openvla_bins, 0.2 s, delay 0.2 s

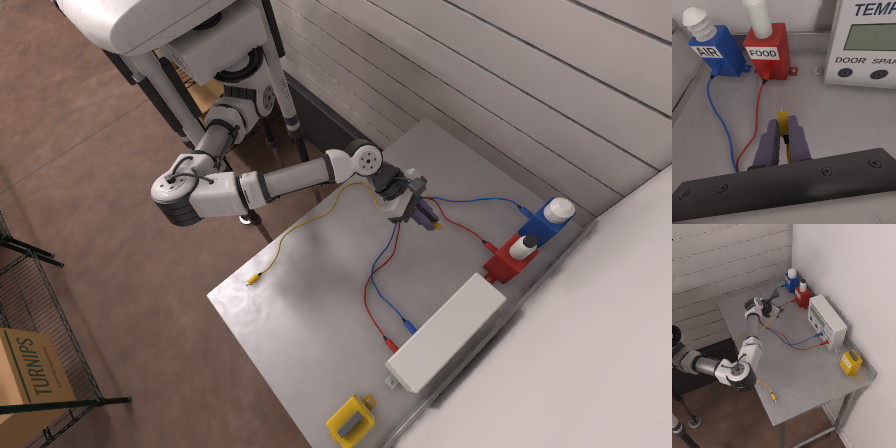R 214 -5 758, 72 57 40, -46 82 -34, 13. Base. Camera 803, -10 -42 -90

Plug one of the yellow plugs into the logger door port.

127 156 125 131 139 151 0 128 128 128
